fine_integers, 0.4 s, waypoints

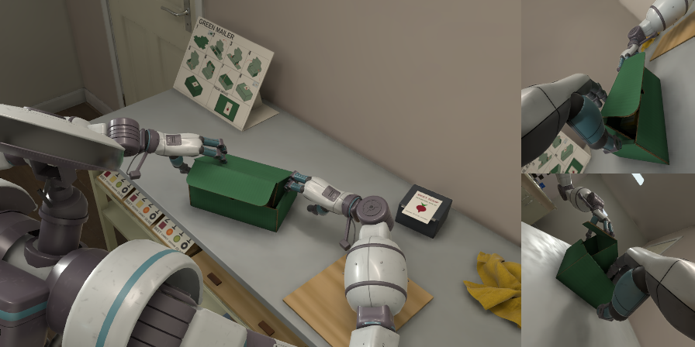R 771 -189 76, 42 58 -69, -2 77 63, 66, tips 21 17 153, 30 106 155, 6 99 155. L 704 90 144, 54 -20 -82, -40 79 -45, 88, tips 22 -4 153, 30 -114 154, 5 -111 154. Base. Camera -271 -556 1059, 70 34 -63, 45 -89 2
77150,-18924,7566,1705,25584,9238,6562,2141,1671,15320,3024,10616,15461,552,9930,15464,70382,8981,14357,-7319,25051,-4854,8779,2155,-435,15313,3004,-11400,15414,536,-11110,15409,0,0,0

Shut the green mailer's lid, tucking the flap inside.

77425,-19035,5642,1616,25851,8569,5062,2151,1684,15323,3076,6710,14851,536,9987,15480,72817,10776,19621,-9717,25547,-5015,6914,2171,-1493,15315,3002,-11084,15451,590,-10172,15412,10,-10,0
